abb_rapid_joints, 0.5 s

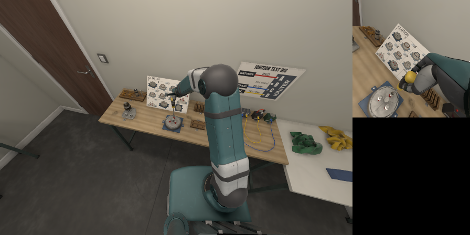R joints -17 35 103 4 18, 638 208 285, -1 19 -98, 100 6 0, 13, tips 14 25 124, 15 66 125, 6 40 64. Torso joints 833. Base. Head 1 54. Camera 13 174 925, 59 1 -81, 2 -100 0
MoveAbsJ [-17.4,34.8,102.9,4.0,17.9], vmax, fine, tool0;
g_MoveTo 13.5;
Set_thumb [14.5,24.7,124.2];
Set_index [14.8,66.1,125.2];
Set_middle [5.7,40.4,64.1];
Set_torso [832.7];
Set_base [0.0,0.0,0.0];
Set_head [1.0,54.0];

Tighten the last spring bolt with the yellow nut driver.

MoveAbsJ [-16.5,34.0,110.2,-9.1,40.8], vmax, fine, tool0;
g_MoveTo 0.0;
Set_thumb [16.1,40.7,120.2];
Set_index [17.0,50.5,120.5];
Set_middle [5.8,40.3,64.1];
Set_base [-0.2,0.0,0.0];
Set_head [0.8,53.9];
